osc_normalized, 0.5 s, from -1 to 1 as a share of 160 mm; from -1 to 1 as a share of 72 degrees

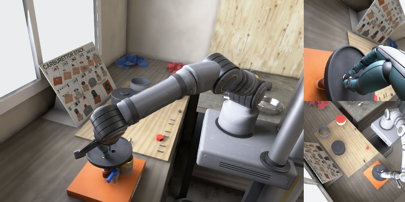R 441 344 967, -12 -12 -99, 69 -72 0, 2, tips 12 29 104, 14 50 105, 5 38 53. Base. Camera 209 779 1430, 21 -84 -49, -95 -29 9

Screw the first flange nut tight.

[0.000, 0.000, 0.000, 0.000, 0.000, 0.000, 0.79, -0.023, -0.094, 0.020, -0.010, 0.092, 0.020, 0.000, 0.000, 0.000, 0.000, 0.000, 0.000]
